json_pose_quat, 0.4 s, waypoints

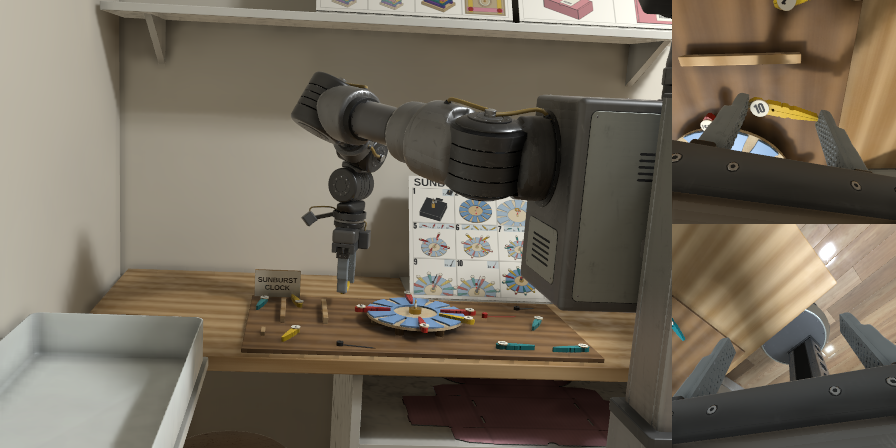R 403 -284 257, 0 0 -100, -50 -87 0, 110. L 604 396 67, 0 0 -100, 97 -26 0, 71. Camera -963 526 488, 98 -6 -19, -6 -100 5
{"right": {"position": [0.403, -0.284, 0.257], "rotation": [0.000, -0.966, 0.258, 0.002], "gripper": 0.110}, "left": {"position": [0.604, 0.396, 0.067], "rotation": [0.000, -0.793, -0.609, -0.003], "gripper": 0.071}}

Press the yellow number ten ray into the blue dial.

{"right": {"position": [0.403, -0.284, 0.258]}, "left": {"position": [0.580, 0.365, 0.068], "rotation": [0.001, -0.982, -0.191, -0.001], "gripper": 0.061}}
